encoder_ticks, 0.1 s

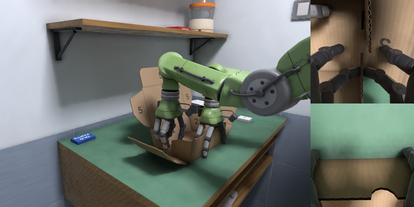R joints -25 7 21 70 138 124 72, 467 -12 15, -4 0 -100, 0 100 0, 126, tips 19 -74 147, 18 73 147, -18 75 146, -18 -76 146. L joints -9 17 16 68 136 125 54, 556 125 51, 1 0 -100, 0 100 0, 56, tips 19 36 146, 18 -36 146, -18 -6 138, -18 7 138. Torso joints 721. Base. Camera 135 671 366, 64 -72 -26, -75 -67 1
1765,2131,2282,2844,3614,3463,2862,126,19,-74,147,18,73,147,-18,75,146,-18,-76,146,1949,2247,2233,2816,3592,3475,2666,56,19,36,146,18,-36,146,-18,-6,138,-18,7,138,721,0,0,2048

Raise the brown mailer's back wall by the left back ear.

1770,2148,2267,2819,3625,3453,2863,126,18,-74,147,18,74,146,-18,61,151,-18,-55,152,1947,2228,2222,2825,3605,3457,2680,55,19,35,146,18,-35,146,-18,4,133,-18,-3,133,720,0,0,2048
